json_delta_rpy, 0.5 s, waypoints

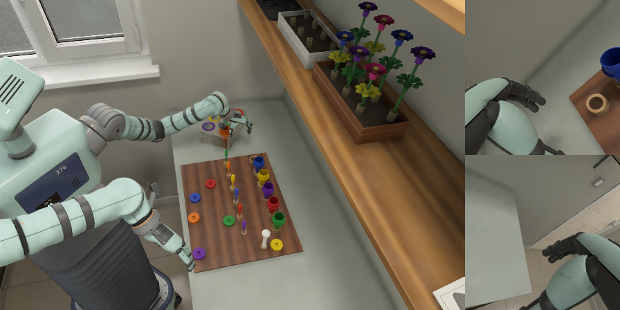R 482 38 364, 0 0 -100, 100 0 0, 81, tips 13 -10 103, 18 89 104, 3 90 105. L 268 674 150, 0 1 -100, -63 -78 0, 70, tips 12 2 104, 18 -80 105, 3 -80 105. Base. Camera 782 -175 1096, -37 57 -74, 83 55 1

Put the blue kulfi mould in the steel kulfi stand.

{"right": {"position": {"x": -0.4, "y": -0.1, "z": 0.2}}, "left": {"position": {"x": 118.2, "y": -42.6, "z": -3.5}, "rotation": {"roll": -0.4, "pitch": 0.2, "yaw": -14.4}, "grip": 0.86, "thumb": {"thumb_x": 0.1, "thumb_y": 0.1, "thumb_z": 0.0}, "index": {"index_x": -0.1, "index_y": -0.2, "index_z": 0.0}, "middle": {"middle_x": 0.1, "middle_y": 0.4, "middle_z": -0.2}}, "base": {"forward": 0.0, "left": -0.1, "turn_left": 0.0}}
